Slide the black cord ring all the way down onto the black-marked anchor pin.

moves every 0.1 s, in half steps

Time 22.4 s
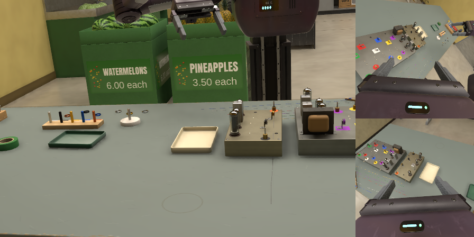C518 R515545566525566430407498465110e451529663 L630542548421559481451459577110e708517633

R499498503 L501498502
hold
Re501508491
Re502514489 L499500503
Re503516486
Re503518486
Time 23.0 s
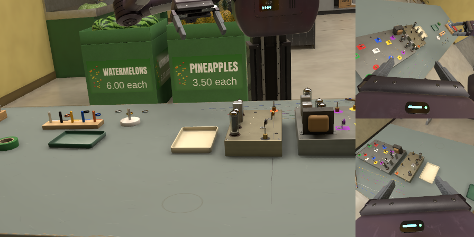C518 R515545566526566430407498464110e452532662 L630542548421559481451459577110e708517633

Re504520483
Re504522483
Re506522481
Re507524480
R507502502500502500460
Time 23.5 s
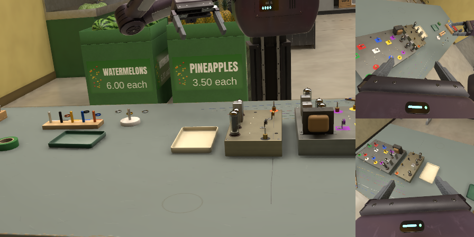C518 R515545566526566430407498464110e454539657 L630542548421559481451459577110e708517633

R519512499503504501460
R527516498503504501460
R523512500502504499500
R520508501502504499500
R517508500502502499460e496454491
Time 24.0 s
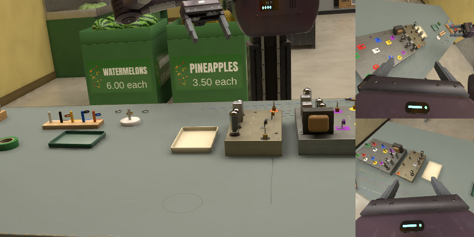C518 R521549565522568430405499468080e451526656 L630542548421559481451459577110e708517633

R515510501502502499460e498470488
R513508500502504499460e499490479
R513508501500504500460e503506473
R522512500502504499460e511530449
R530522499504506500472e523552419
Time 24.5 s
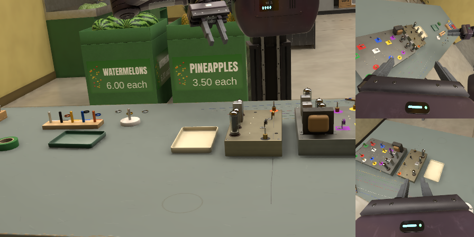C518 R525552564520569431404500472023e452525649 L630542548421559481451459577110e708517633

R539522496504506500500e527530413
R541522495504508500500e524492422
R542522497504508500500e521468432
R542524499504508500500e525452435
R542526499505508502500e529450429
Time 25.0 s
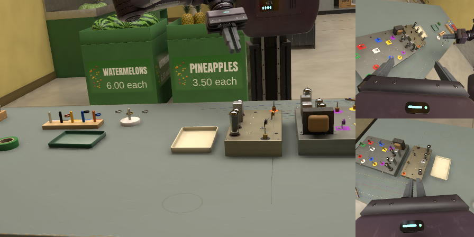C518 R537558562515572432402500479008e458523628 L630542548421559481451459577110e708517633

R544528496505508502500e539450428
R554534495506512500500e557444414
R564538493506514500500e578436406
R558536495507512502500e579442421
R548530497507510502500e571462439
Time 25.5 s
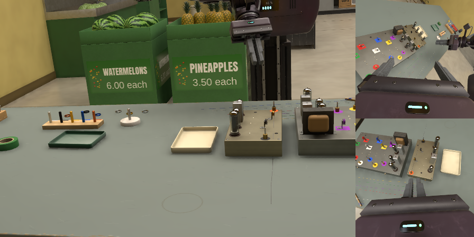C518 R552568560507576435401500489008e475507606 L631542548421559481451459577110e708517633

R534522500504508500500e555478458
R522514502e538486475
R511506502502502499500
hold
R499500503
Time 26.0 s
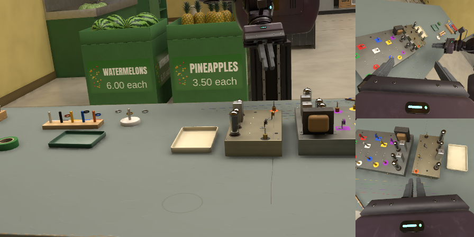C518 R558571560504578437400500494008e484503600 L631542548421559481451459577110e708517633

hold
hold
hold
R497498503
hold
R498498505
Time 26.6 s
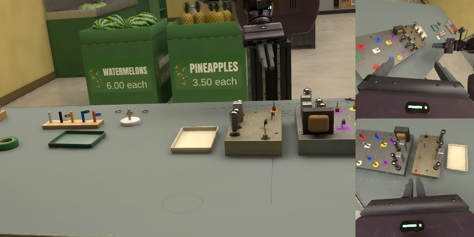C518 R557571560504578437400500493008e483503600 L631542548421559481451459577110e708517633

hold
R499498503
hold
R497502499504502499540
R498506494508502499540e503494501
R498512488517504500540e506486500
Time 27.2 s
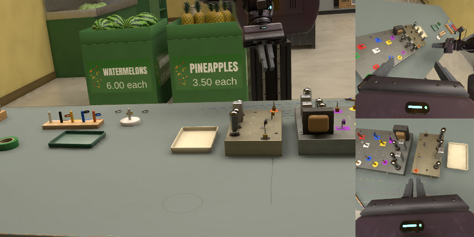C518 R557572559504580439400500494008e483503600 L631542548421559481451459577110e708517633

R500516483523506500540e509484496
R499520479527508498540e516478496
R497524475532510499533e522480492
R497524475533510498500e529486487
R499524475533510498500e535484485
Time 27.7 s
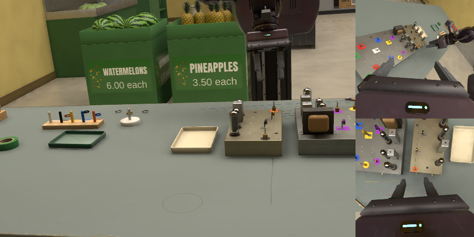C518 R557578553500593463400501503048e489498598 L631542548421558481451459577110e708517633

R499522475533510498500e540486483
R499520475533510498500e546488480
R498518477531510497500e549490482
R497516482525508499500e547490484
R500512487519506499500e544494486
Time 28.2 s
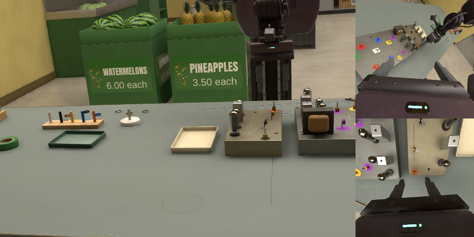C518 R557584546499600492401500512056e500494594 L631542548421559481451459577110e708517633

R499506492515504499500e534496489
R498504494508502499500e523498493
hold
hold
hold
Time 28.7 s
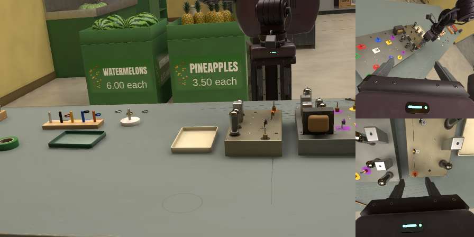C518 R558585544500600500401500514056e505493593 L631542548421559481451459577110e708517633

R496510501500500500460
R496522501500500500460
R498526501500500500460
R497522499
R498520501
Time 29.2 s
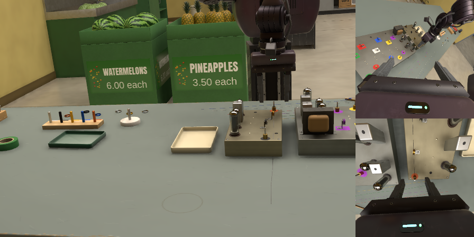C518 R557591543500600500401500514047e505496592 L631542548421559481451459577110e708517633

R499516503500500500462
R499510503
hold
hold
R497498503
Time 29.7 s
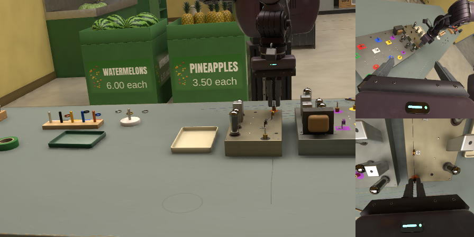C518 R557593543500600500401500514008e506497591 L631542548421559481451459577110e708517633

hold
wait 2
R499498503500500500540
R499498503500500500540
R498498501500500500540
R498498501500500500540
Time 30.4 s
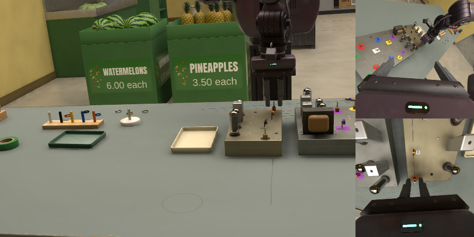C518 R557593543500600500401500514028e506497591 L631542548421558481451459577110e708517633

R499500503500500500527
hold
hold
R497498503
hold
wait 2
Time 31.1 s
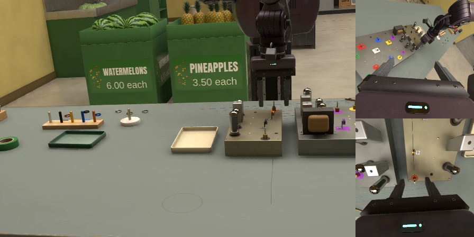C518 R557593543500600500401500514055e506497591 L631542548421559481451459577110e708517633

R499498503499500498460
R499500503499500498460
R498500501500500500460
hold
hold
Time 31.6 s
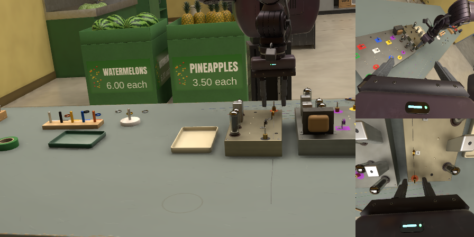C518 R557593543500600500401500514039e506497591 L631542548421559481451459577110e708517633

R499498503500500500470
hold
hold
R497500503
hold
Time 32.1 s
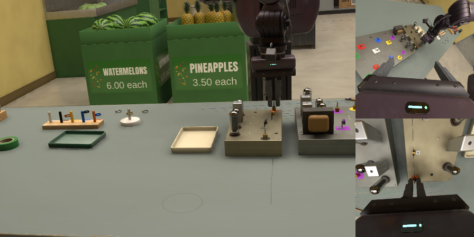C518 R557593543500600500401500514009e506497591 L631542548421559481451459577110e708517633

hold
R499498503
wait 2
R499500503
R499502503
R499504503
R496504501
R496504501
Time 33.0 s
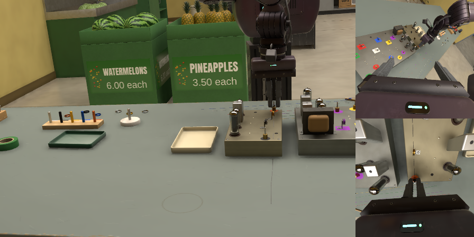C518 R557594543500600500401500514009e506497591 L631542548421558481451459577110e708517633

hold
hold
hold
R496502501
hold
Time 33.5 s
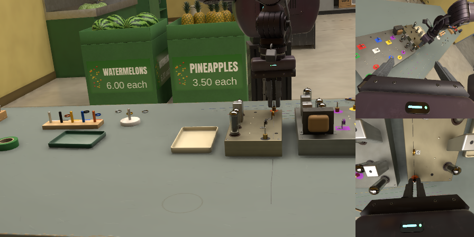C518 R557594543500600500401500514009e506498591 L631542548421558481451459577110e708517633

hold
hold
hold
hold
R499502503500500500492
hold
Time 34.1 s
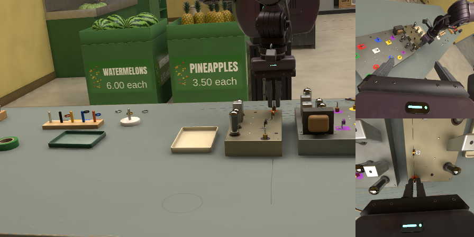C518 R557594543500600500401500514009e506498591 L631542548421558481451459577110e708517633

hold
hold
hold
hold
R497502503500500500497
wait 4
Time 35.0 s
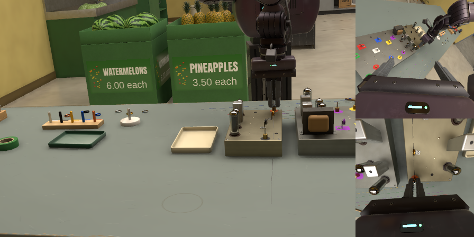C518 R557594543500600500401500514007e506497591 L631542548421558481451459577110e708517633

R497502503500500500509
hold
R499502503500500500509
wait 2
R499496503
R497494503
R496488501
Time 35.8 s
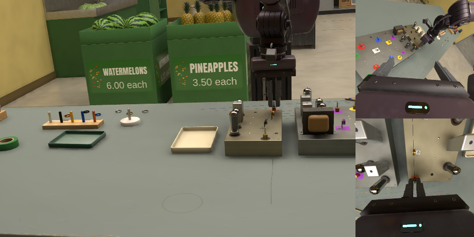C518 R557593543500600500401500514008e506497591 L631542548421559481451459577110e708517633

R499484503
R499482503500500500509
R497484503
R498482501
R498482501
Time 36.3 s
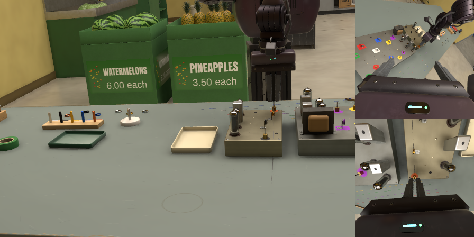C518 R557589543500600500401500514008e505495592 L631542548421558481451459577110e708517633

R497480499
R497478497
R492478486497502499500
R490482474494502500500
R485490461486502503500
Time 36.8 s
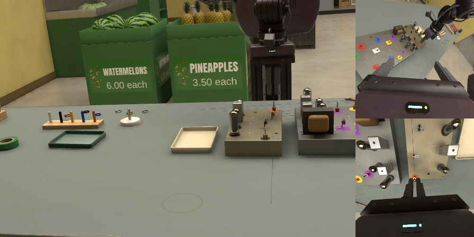C518 R556584540500600498401500515008e506493592 L631542548421559481451459577110e708517633

R483498449476502505500
R480500441470504505500
R479500438466504506497
R479500438466504506500
R483500449472504504500
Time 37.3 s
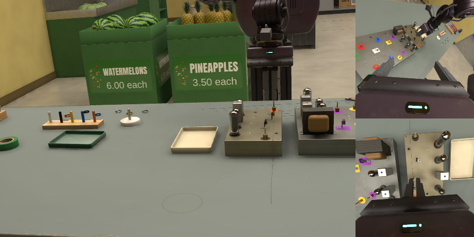C518 R551584523494596472402499518007e505493592 L630542548421559481451459577110e708517633

R491498476
hold
R499498503498500501500
hold
hold
